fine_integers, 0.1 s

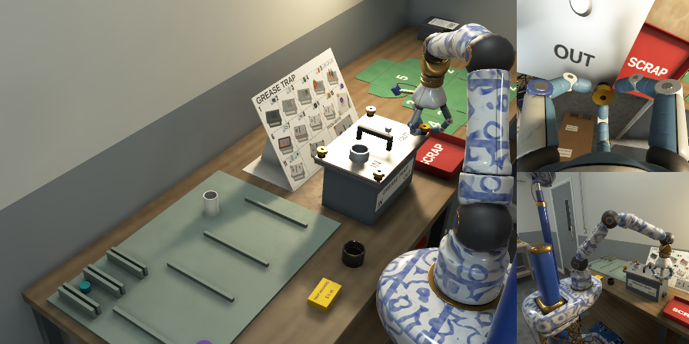R 362 -415 178, -1 0 -100, -19 -98 0, 38, tips 0 -27 132, 23 13 132, -23 13 133. Base. Camera -135 978 1057, 50 -64 -59, -79 -61 -1
36166,-41543,17768,31246,-3061,-213,3764,0,-2663,13241,2345,1320,13204,-2331,1346,13261,0,0,0

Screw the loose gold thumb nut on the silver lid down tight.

36197,-41544,17807,31198,3986,-217,3741,0,-2618,13230,2400,1334,13217,-2354,1370,13199,1,5,1
